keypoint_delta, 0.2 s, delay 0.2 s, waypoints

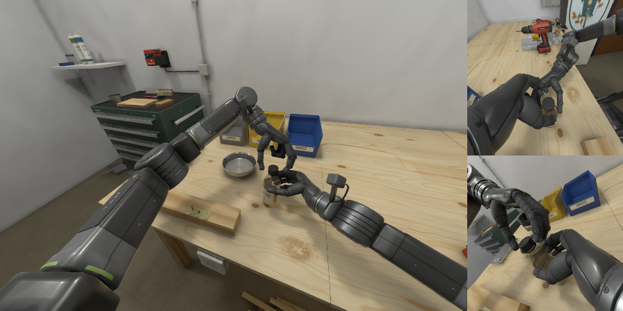R 104 371 354, -87 34 37, 39 -1 92, 45, tips 18 15 124, 23 76 125, 5 76 125, -12 74 121, -28 71 109. L 101 308 359, -11 85 -52, -98 0 20, 53, tips 15 -13 125, 23 -81 126, 6 -81 125, -10 -40 66, -21 -39 60. Camera 468, -4 58 81, 100 6 0

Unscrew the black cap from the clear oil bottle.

R499505501506500512494501485t503552478i497469490m499483495r499493499l500501500 L499502501507500498491500502t500495500i500505500m500505500r500500500l501499499
